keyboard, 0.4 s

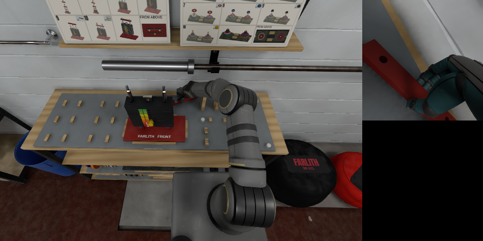R 1 744 622, 0 100 1, -36 -1 93, 23, tips 13 20 104, 18 56 105, 4 57 105. Base. Head 0 57. Camera 787, 0 84 54, 100 0 0

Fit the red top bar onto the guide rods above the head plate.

> d4 r71 s27 k3 q1 j1 x15
